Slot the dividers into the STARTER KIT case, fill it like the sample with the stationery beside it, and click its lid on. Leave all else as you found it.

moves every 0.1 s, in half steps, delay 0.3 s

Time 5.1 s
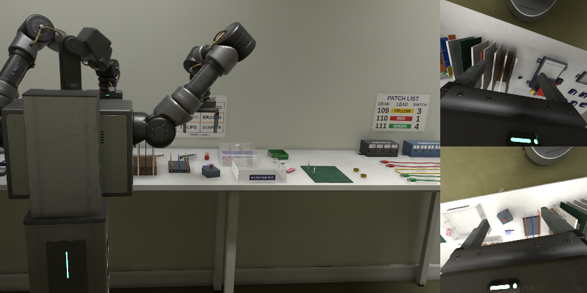C515 R486603677500600500402500482110e515513623 L395600683500600500402500482110e347513636

hold
R500498500 L500498500
R500492500e500492500 L500492500e500492500
R500482500e500484500 L500484500e500484500
R498474499e500474500 L498474499e500474500
R498468499e500466500 L498468499e500466500
R498458499e500458500 L498458499e500458500
R500452500e500454500 L500452500e500454500
R500444500e497450496 L500444500e500452496
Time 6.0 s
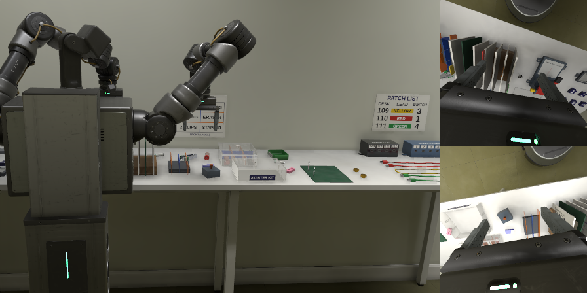C515 R486600677500600500402500482110e515510623 L395597683500600500402500482110e347511636

R501446498e497452496 L500446500e500452496
R501450498e499454497 L499450497e501454498
R500454500e500454500 L501454498e500454500
R499456502e499454502 L500456500e500454500
R500456500e500454500 L500456500e500454500
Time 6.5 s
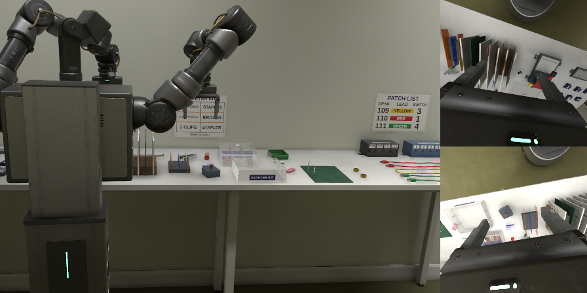C515 R486588677500600500402500482110e514499622 L395585683500600500402500482110e347499635

R498454499e500454500 L498454499e500454500
R498454499e502456501 L500454500e500454500
R498454499e500454500 L500454500e500454500
R500456500e500454500 L500456500e499456502
R500454500e498454499 L500454500e500454500
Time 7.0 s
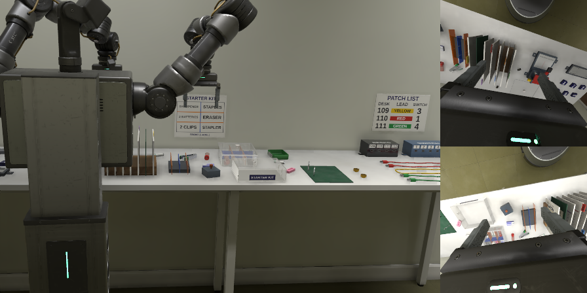C515 R486577677500600500402500482110e514488622 L395573683500600500402500482110e347488635

R500454500e500456500 L500454500e500454500
R500454500e502456501 L498454499e500454500
R500452500e500454500 L498454499e500454500
R500454500e500454500 L500454500e500454500
R500456500e500456500 L500456500e500456500
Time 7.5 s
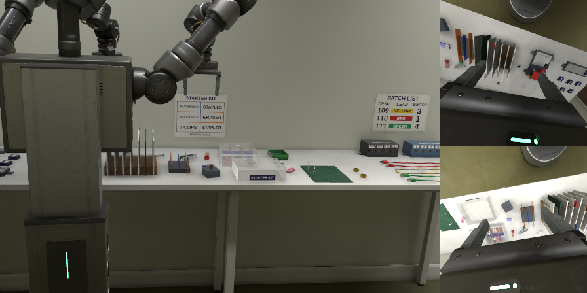C515 R486565677500600500402500482110e514476622 L395562683500600500402500482110e347477635

R498458499e502458501 L500458500e499458502
R498454499e500456500 L500456500e500456500
R500456500e500454500 L500456500e500456500
R500454500e500454500 L498454499e500454500
R501454498e500454500 L498454499e500454500
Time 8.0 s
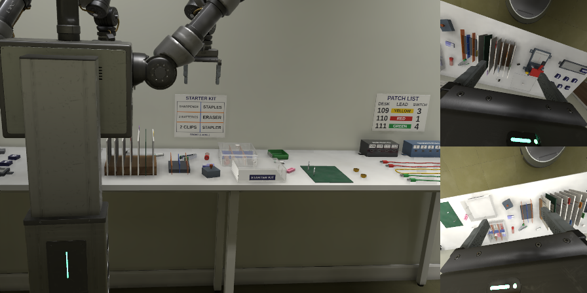C515 R486554677500600500402500482110e514465622 L395551683500600500402500482110e347466635

R498454499e500454500 L500452500e500452500
R500456500e500454500 L500454500e500454500
R500456500e500456500 L500456500e500456500
R500456500e500456500 L498458499e499456502
R498454499e500454500 L498456499e500454500
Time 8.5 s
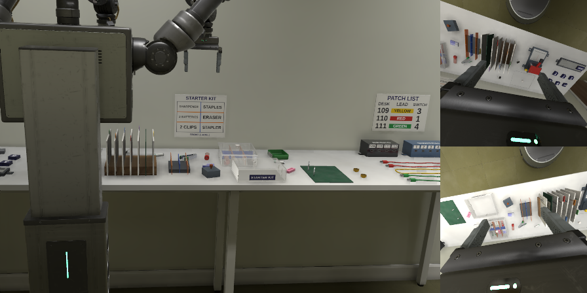C515 R486543677500600500402500482110e514454622 L395540683500600500402500482110e347454635

R498452499e500454500 L498452499e500452500
R498452499e500454500 L500452500e500454500
R500456500e500456500 L500456500e499456502
R500462500e501458503 L500462500e500458504
R500468500e503462506 L500468500e499460506
